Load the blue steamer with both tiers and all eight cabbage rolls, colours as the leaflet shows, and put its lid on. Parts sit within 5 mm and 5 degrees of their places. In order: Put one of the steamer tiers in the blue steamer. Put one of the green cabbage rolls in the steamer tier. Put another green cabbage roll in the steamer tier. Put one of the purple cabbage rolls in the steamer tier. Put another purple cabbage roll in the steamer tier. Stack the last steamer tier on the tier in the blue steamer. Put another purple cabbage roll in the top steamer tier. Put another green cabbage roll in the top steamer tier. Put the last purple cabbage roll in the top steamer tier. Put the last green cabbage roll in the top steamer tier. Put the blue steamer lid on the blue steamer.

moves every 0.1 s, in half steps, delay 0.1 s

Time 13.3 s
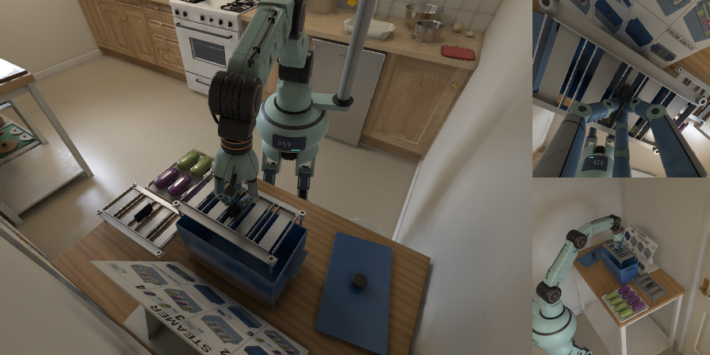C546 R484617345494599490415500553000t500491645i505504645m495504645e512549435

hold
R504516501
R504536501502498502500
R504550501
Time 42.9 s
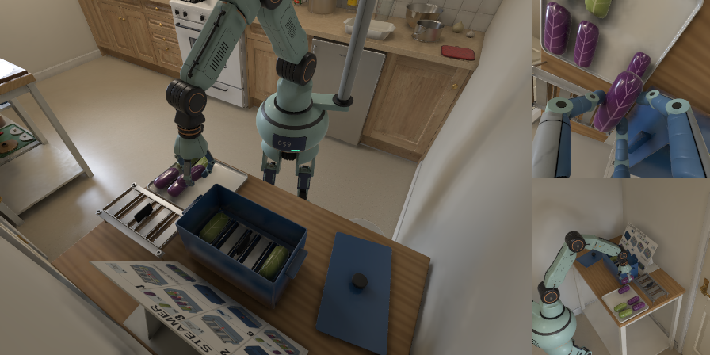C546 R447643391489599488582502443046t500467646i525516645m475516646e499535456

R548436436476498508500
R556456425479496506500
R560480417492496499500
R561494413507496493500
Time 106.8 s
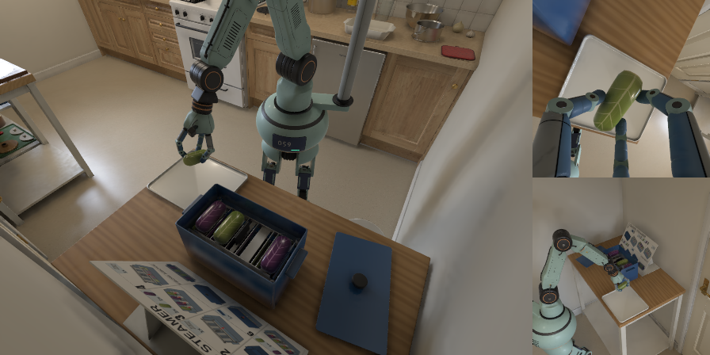C546 R445642413474593473419494558048t500467646i527515646m472515646e507525473

R551448422493496495500
R554456418493496493500
R556464415493496493500
R557476413493498495500
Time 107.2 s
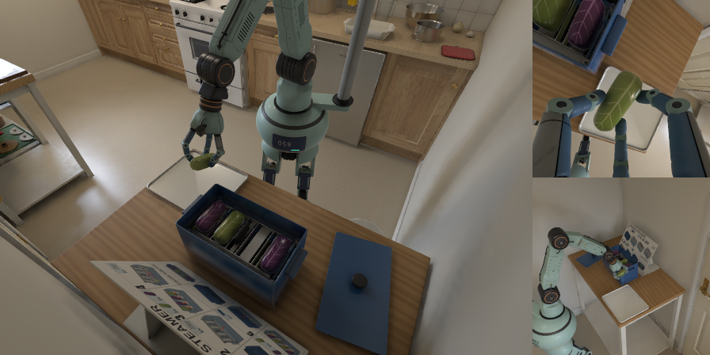C546 R456631395478592468417499556048t500467646i527515646m472515646e512524472

R557484411495498493500i496498499m504499499
R557492411498496491500
R560498407499496492500
R560502407508496489500i498497499m502497499
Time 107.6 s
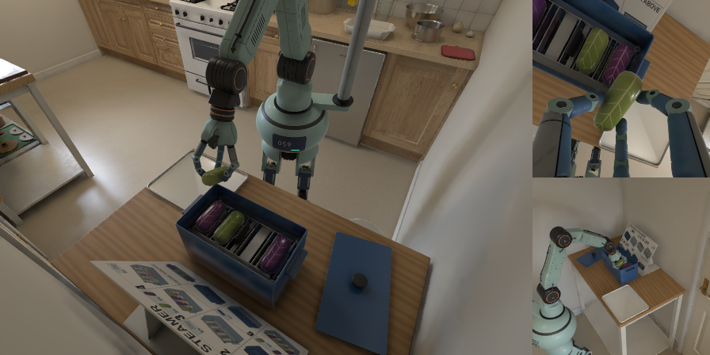C546 R468627376483592465416505555047t500467646i526516646m474516646e513527465

R560502407517498485500
R555506408524498482500
R553510412528498483500
R547512421529498485500
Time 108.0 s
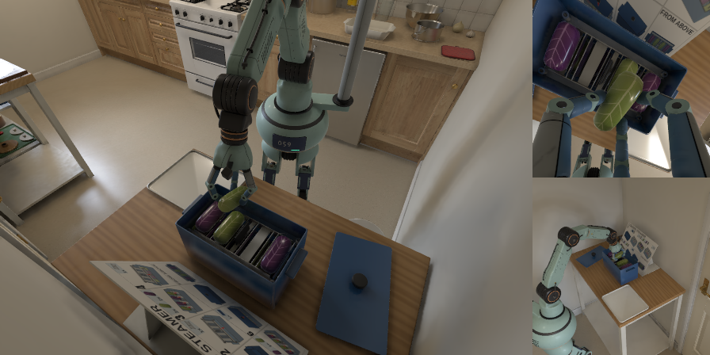C546 R481628356493597476416507554046t500467646i526516646m474516646e512537448

R541510432526498489500i499496499m500497500
R529510450518500491500
R520510467511500494500
R509504483507500497500
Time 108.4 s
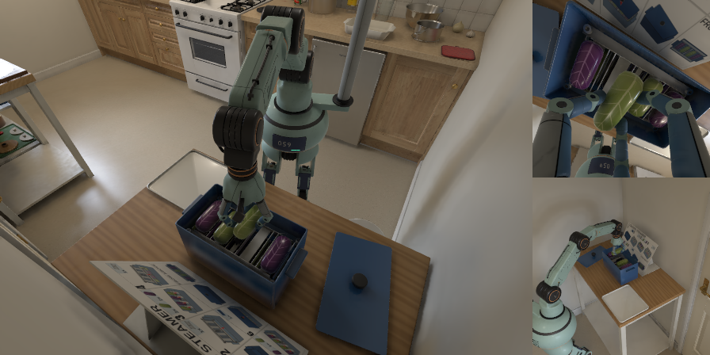C546 R490631342502600496416504554046t500467646i526516646m474516646e511558428

hold
R500498500
hold
R500502500
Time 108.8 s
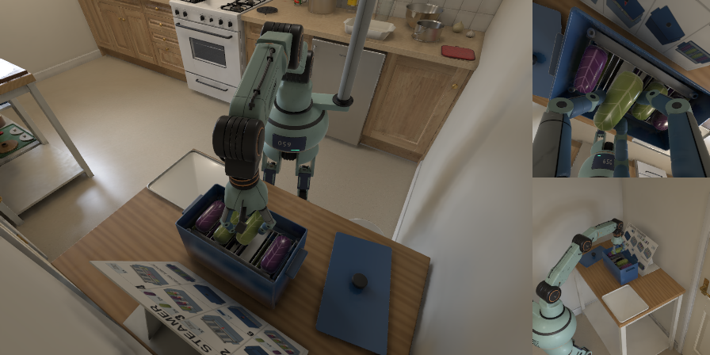C546 R492632340503600499416503554046t500467646i526516646m474516646e511563425

R501518504498498502500
R503536507498496502500
R503552505
R500560500
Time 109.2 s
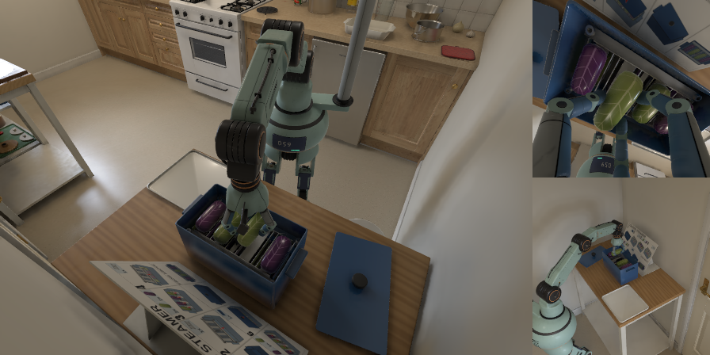C546 R492636341502600498415503553046t500467646i526516646m474515646e511562426

R500550500
R500536502i500496500m499497500
R500526502
R500520500t500504499i500497499m500498499
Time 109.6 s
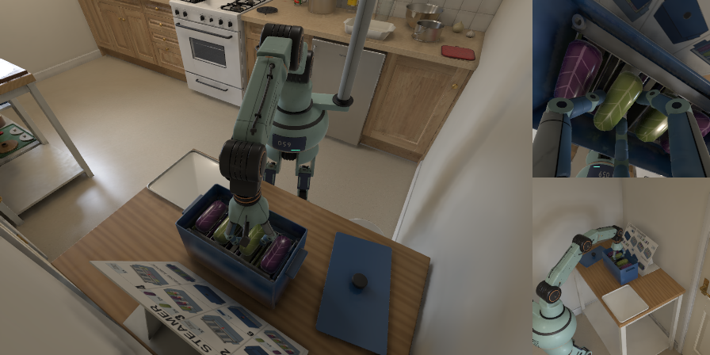C546 R492647341502600498415503553046t500467646i526516646m474515646e511564424

Rt500501500i500499500m500499500
R500502500t500499500i501501500m499501500
Rt500497500i503502500m497502501
Rt500495500i505503500m495503501
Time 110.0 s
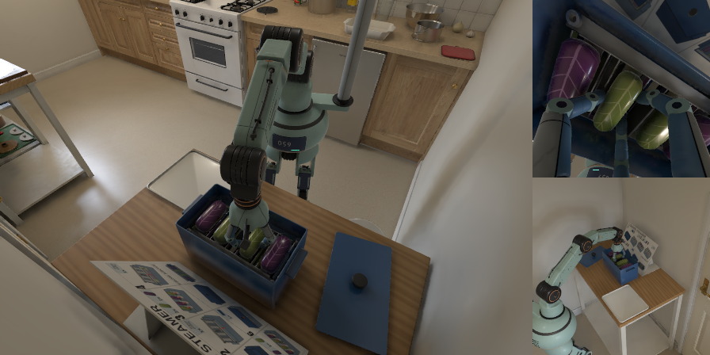C546 R492649341502600498415503553047t500466647i526516646m474515646e511565424

Rt500494500i508504501m491505501
Rm489505501
Rt500498500m489505501
Ri503501500m491504501
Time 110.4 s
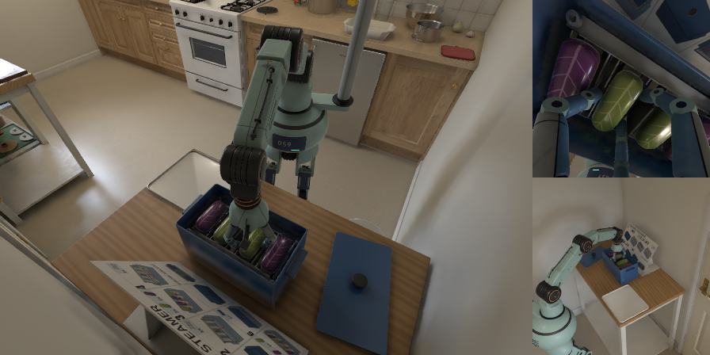C546 R492649341502600498415503553060t500460647i532519646m469519646e511565424

Ri503501500
Rm501500500
Rm504498500
Ri503501501
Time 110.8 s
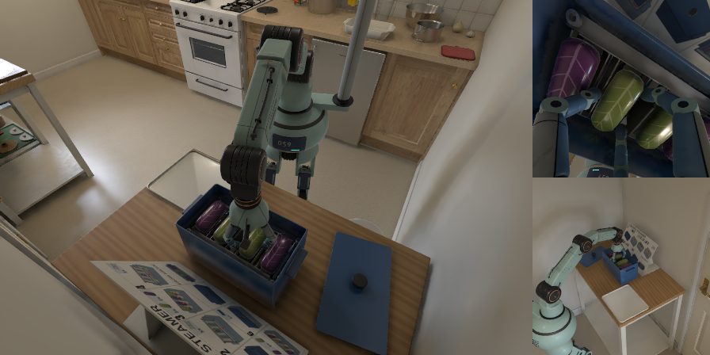C546 R492649341502600497415503553067t500459647i534520646m461522647e511565424

R500498500
R500484500
R500464498
R504440499498500500500i499500500
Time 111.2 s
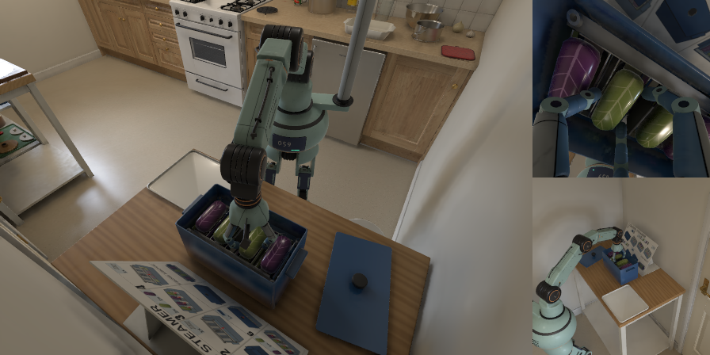C546 R492648341502600497415503553066t500459647i536520647m465520647e511564424

R516430499493496503500t500505500i495498500m505497500
R548438493480488507500
R579454488470480511500t500505500i495497500
R598470487463470514500t500504499i495497498m505497498
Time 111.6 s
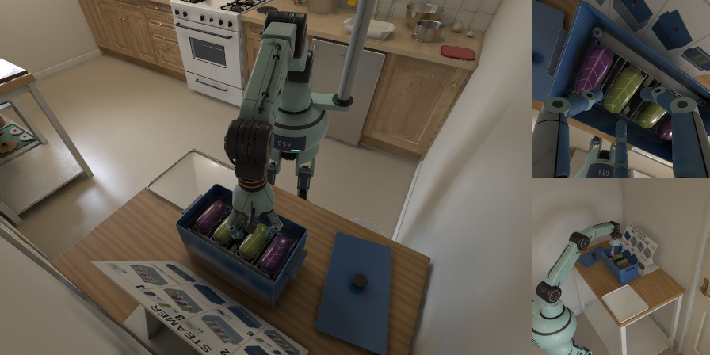C546 R497635340500600490413505549059t500463647i533519647m468518647e514556429

R602482486461462513500t500501500i498499500m501500500
R602490486467458512500
R603494484473454513500
R601500482485452514500
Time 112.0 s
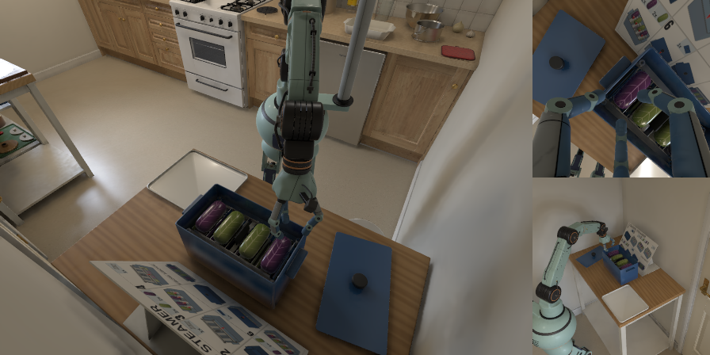C546 R518630336496593464403505523053t500465646i530518647m470517647e525542440

R601510482497452518500
R597526481506458523500
R593542482515464529500
R586558483519470532500
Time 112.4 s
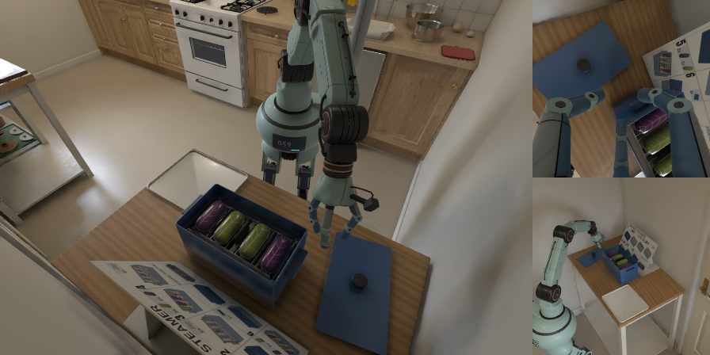C546 R540632332497591459401492489054t500465647i530518647m470518647e534544438

R578570484520474534500
R570576484518480534500
R568578486516484533500
R561570489515490531500
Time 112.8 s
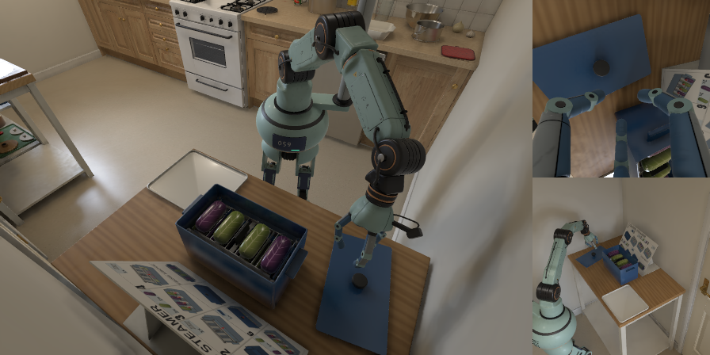C546 R557646328481594471410471467054t500465647i530518647m470518647e547561426

R553562489513494527500
R536548492509496518500
R523534496504500511500
R512516500501500506500
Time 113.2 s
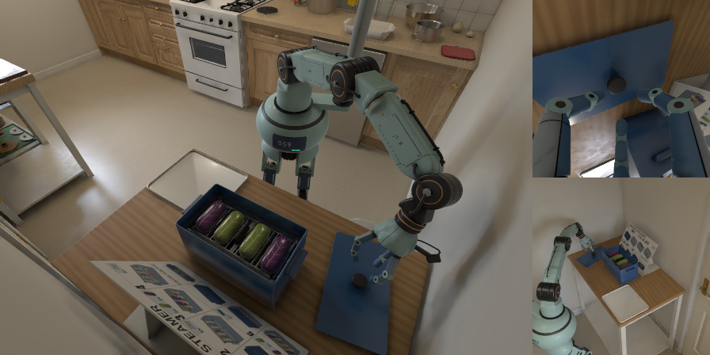C546 R567660326464591479419459458054t500465647i530518647m470518647e560584419

hold
hold
hold
hold
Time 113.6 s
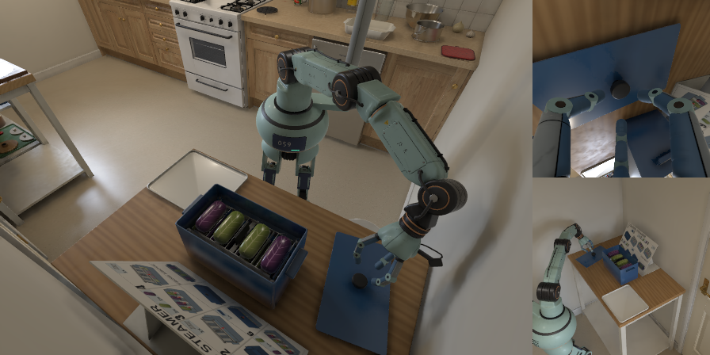C546 R569662326462590480420457458054t500465647i530518647m470518647e561588418

R500500498
hold
hold
R500500498
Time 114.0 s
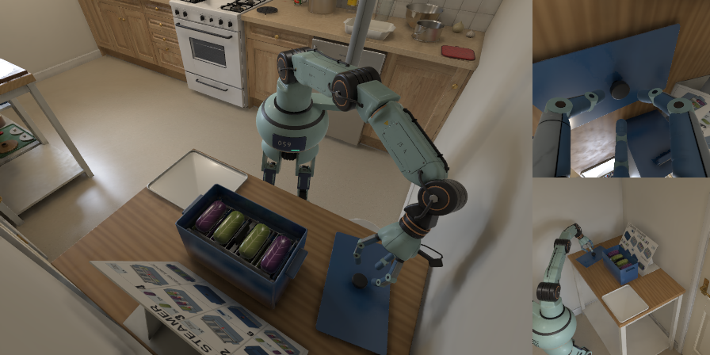C546 R569662326462590480420457458054t500465647i530518647m470518647e561589418

hold
hold
R494514499
R489526496
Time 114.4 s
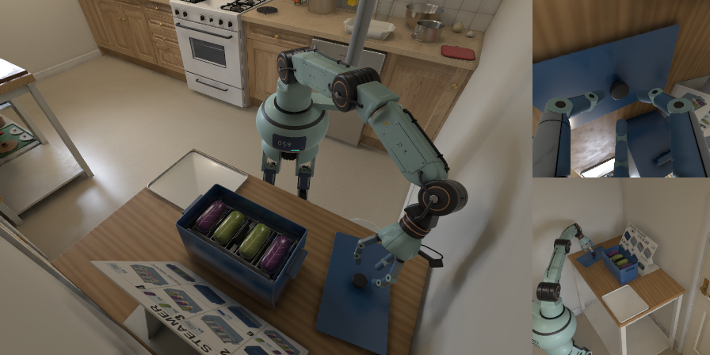C546 R569662326462590480420457458054t500465647i530518647m470518647e561589418

R485536493500502498500
R483538493
R485534495
R491524496
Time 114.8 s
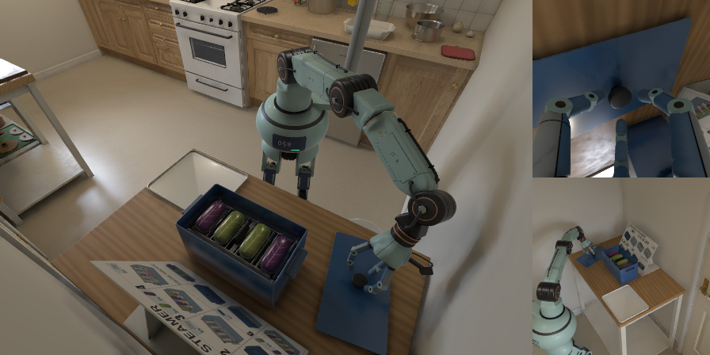C546 R565670325463591481419458459054t500465647i530518647m470518647e560593417

R495516495
R494514497t500505500i495497500m505497500
R496510499
R498504500t500505500i495497500m505497500
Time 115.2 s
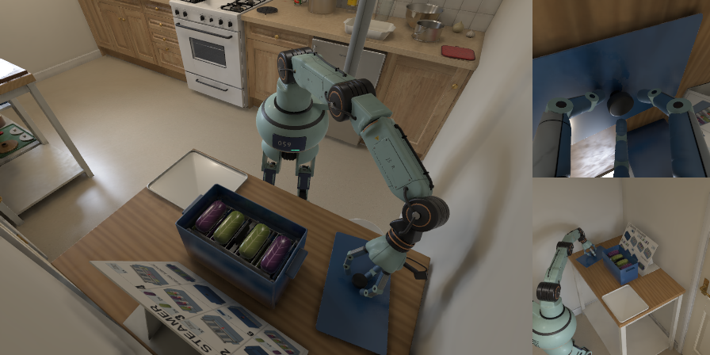C546 R564673324463591480419458459050t500467647i528517647m472517647e559596416

R498504500t500505500i495497500m505497500
R498504498t500505500i495497500m505497500
R498504498t500505500i495497500m505497500
Rt500501500i495497500m505497500
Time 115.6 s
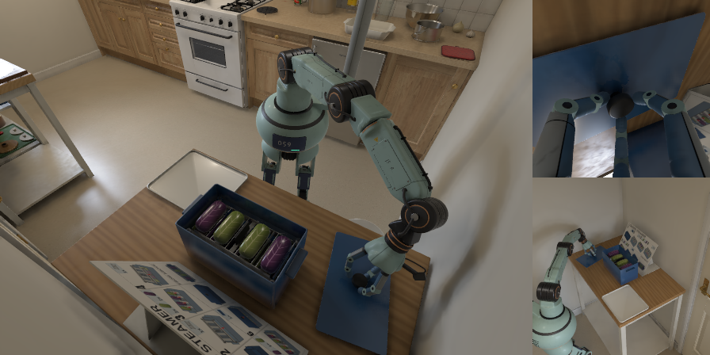C546 R564674324463591480419458459037t500474647i523513647m478513647e559596416

R498504500t500499500i499499499m502498499
R496506499t500512495i483490492m516491492
R496506499t500525488i469482479m530483480
R496506499t500533481i460477468m538478469
R498504500
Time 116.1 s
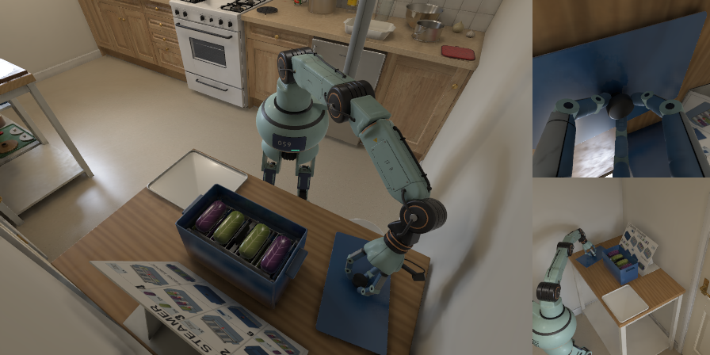C546 R564675324463591480419458459031t500476646i520512646m481511646e559597415

Rt500530483i462478470m536479471
hold
hold
R498484500
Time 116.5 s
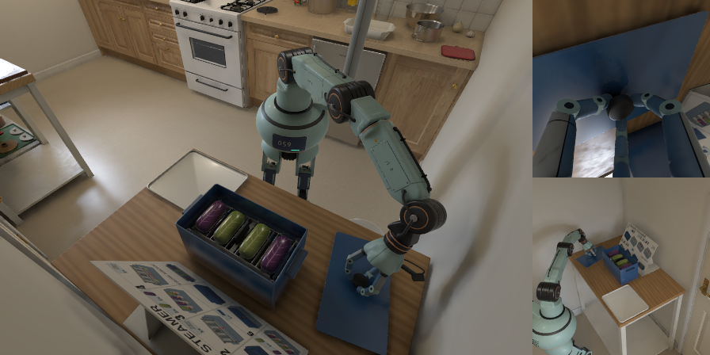C546 R563675324462590480420457459029t500478645i520512646m481511645e559597415

R496464499
R489436502500498498500
R482416507
R476404508500496498500
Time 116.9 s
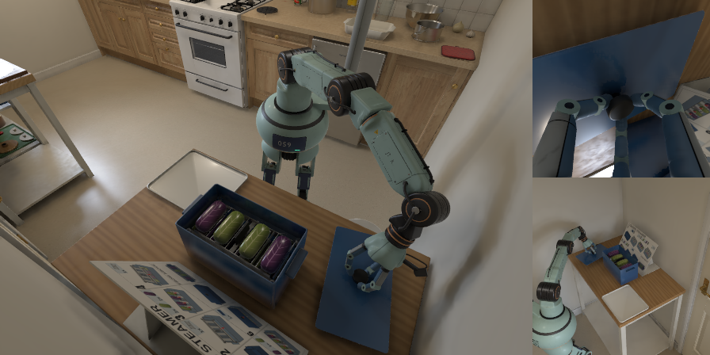C546 R562666324463591480420458458028t500478644i520512646m481511645e558591416

R470404509502492498500
R468404508502490498500
R466406510502488498500
R457408511503484496500
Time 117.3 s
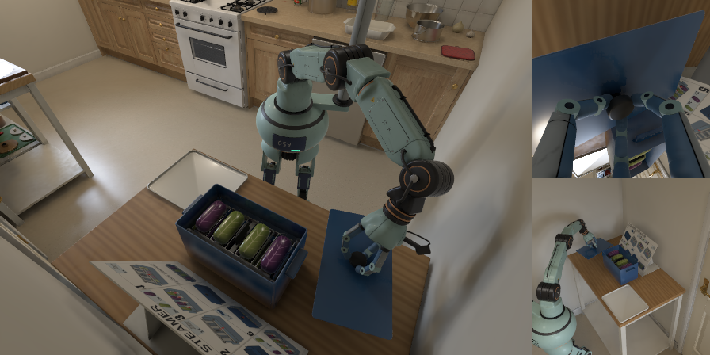C546 R555646326465591478422459453028t500479644i520512646m481511645e553575420

R449414513503476496500
R432432518505466497500
R416452523505456495500
R408470526503448494500
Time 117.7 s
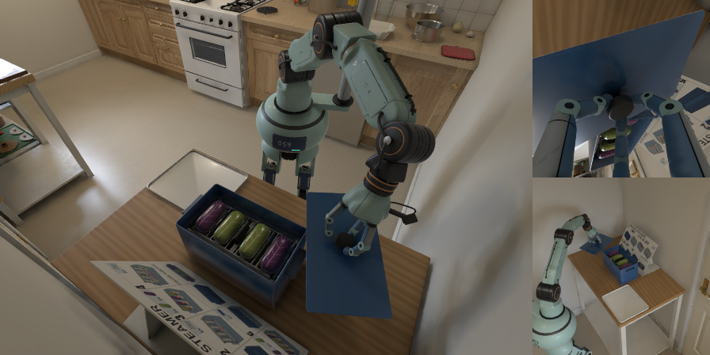C546 R543630329472593474433462436028t500479644i520512646m481511645e544558427

R404480527501442494500
R404486527499440496500
R406490527496438497500
R406492527494440501500
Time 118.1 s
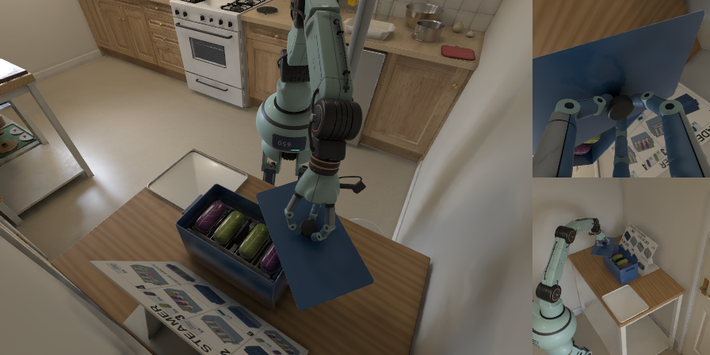C546 R523627334489593465465463414028t500479644i520512646m481511645e530544438

R401494529491440502500
R402494527489444502500t500528484i462478469m537480471
R402494527489448502500
R410496524489458504500
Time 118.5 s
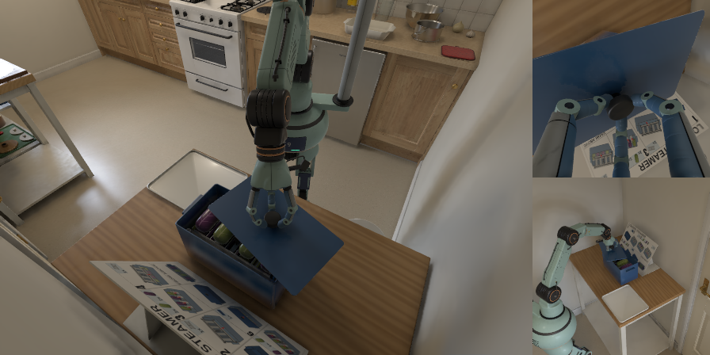C546 R502626340505590457504457410028t500479644i520512646m481511645e518538445

R423496520491470504500
R442496516495480503500
R461496511
R480498507
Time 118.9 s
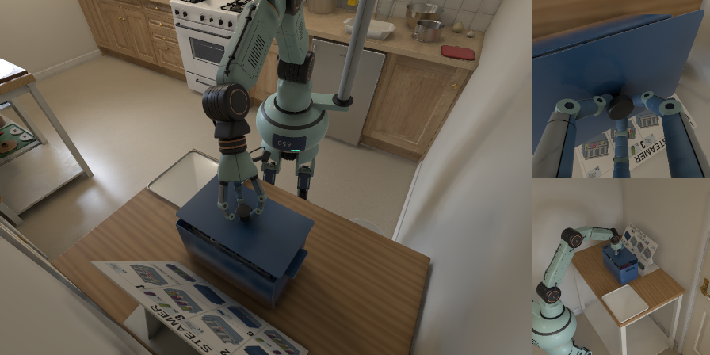C546 R487626344512588454523452415028t500479644i520512646m482512645e510538447

R495498503500500500500
hold
hold
R500496502
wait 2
R499496504
Rt500527485i461478469
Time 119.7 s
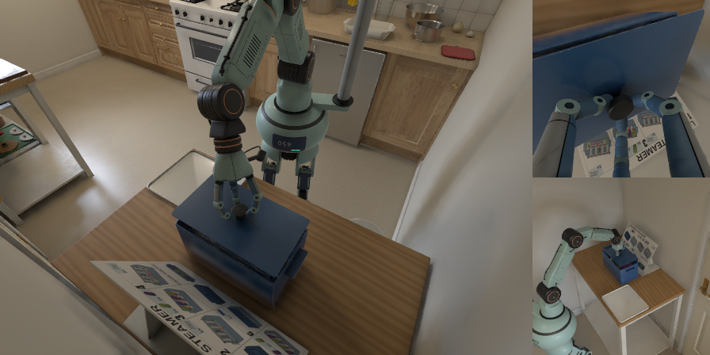C546 R486626344512588454523452415028t500479644i520512646m481512645e509539447

hold
hold
R500514500498500500500
R500530500
R500534500
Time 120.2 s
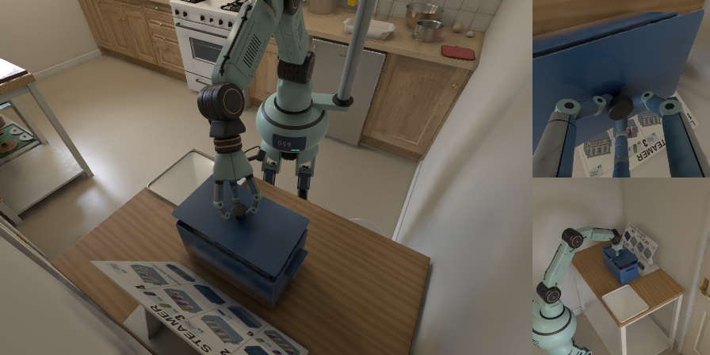C546 R486627344512588453523452415028t500479644i520512646m481512645e509539447

R500526502
R500522502
R500516502
R500508502
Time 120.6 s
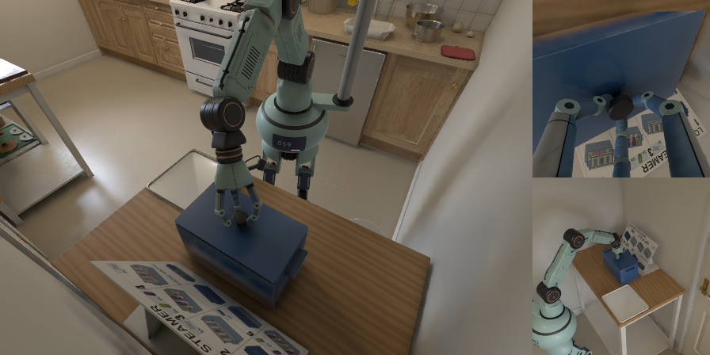C546 R485634344512587453523451416028t500479644i520512646m481511645e508541445

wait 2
R500500500t500514494i477488487m521488488
R500498502t500499500i499500500m501500500
Rt500498500i502501500m498501500
R500498502t500496500i503502500m497502500
R500496502t500488501i510505500m490506500
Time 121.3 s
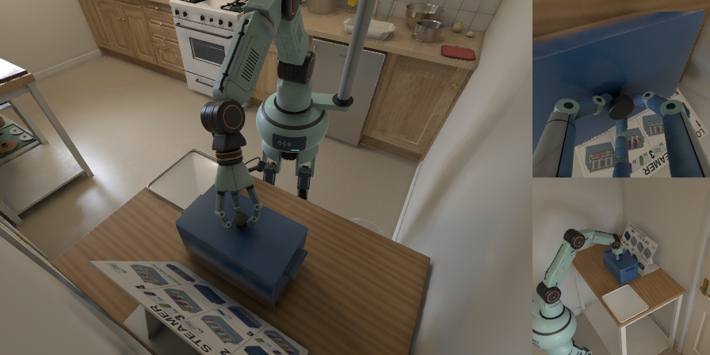C546 R485635344513587453523451416032t500478644i521513646m480513646e507541445

R500496502500500498500t500471502i522512500m477513500
R499496504t500468501i519510500m481510500
R499500504t500468500i512507500m487507500
R499504504t500471500i504502500
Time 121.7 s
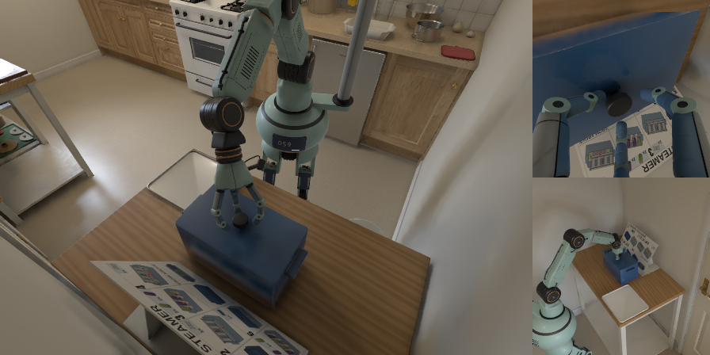C546 R485633345513587452522451416066t500463644i538522647m463522646e508540446

R499506504t500473500
R499506504t500476500
R499504506t500477501
R496494511
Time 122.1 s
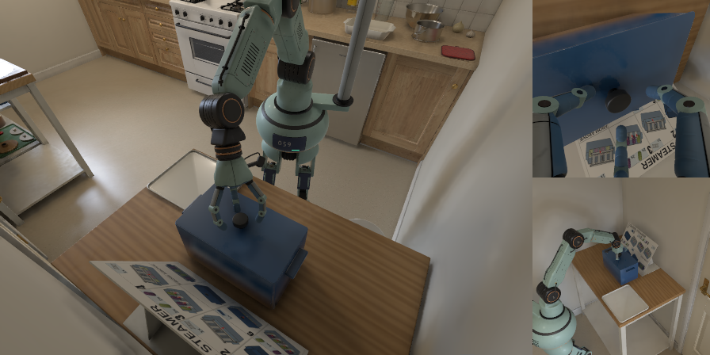C546 R485632345513587453523451416081t500450644i541524647m459524646e508540446

R496480520500500500500t500483501
R504464535501502506500t500489500
R513450553502502511500t500507501
R522444567505504517500t500518501
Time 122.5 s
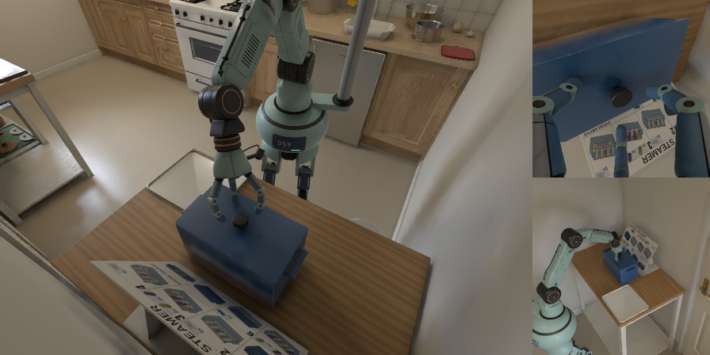C546 R485627350511588454523453415094t500431646i542524647m459524646e509536451

R527446576508504522500t500519501
R526454570509504520500
R521460561507504518500
R518470546506504513500t500502500
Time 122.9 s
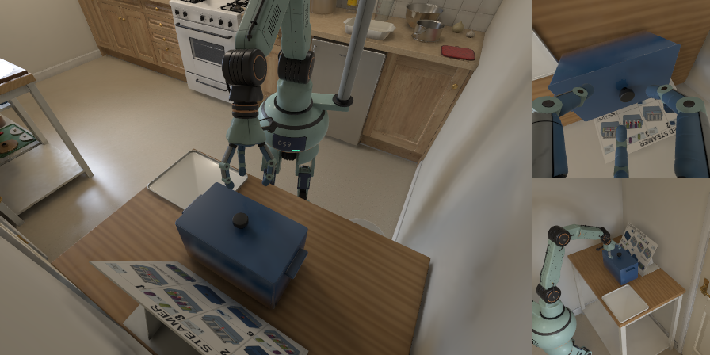C546 R490616365497590457527459413081t500450647i542524647m459524646e518525466

R513480531504502509500
R506490513
hold
hold
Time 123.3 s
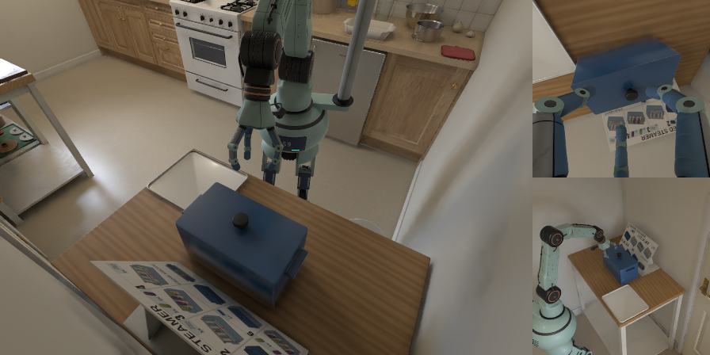C546 R492611372490591459528463411080t500452647i542524647m459524646e522522474

hold
hold
hold
R500502500
hold
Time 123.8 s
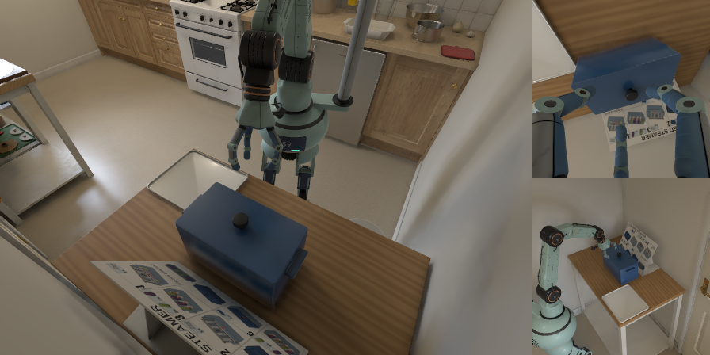C546 R492611372490591460528464411080t500452647i542524647m459524646e522522474

hold
hold
hold
hold
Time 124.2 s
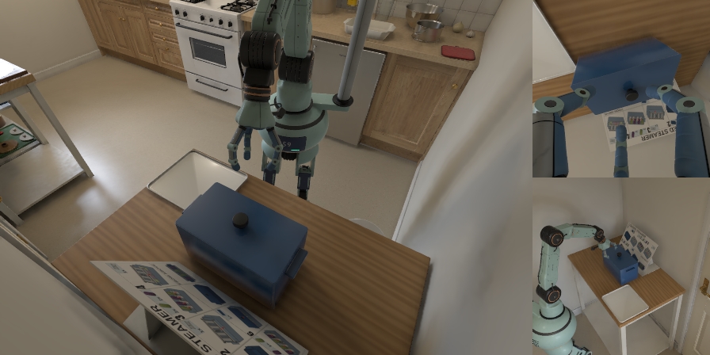C546 R492612372490591460528464411080t500452647i542524647m459524646e522522474

hold
hold
hold
hold
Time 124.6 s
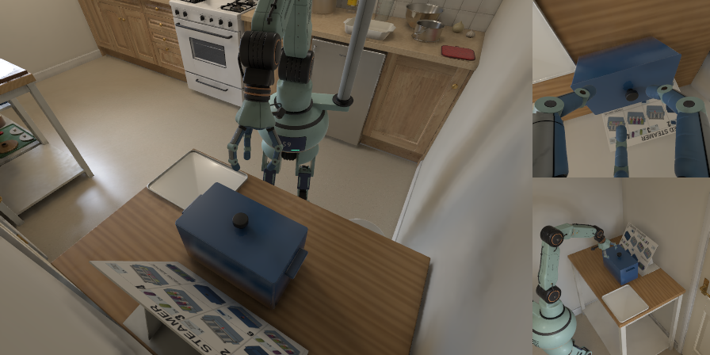C546 R492612372490591460528464411080t500452647i542524647m459524646e522522474

done
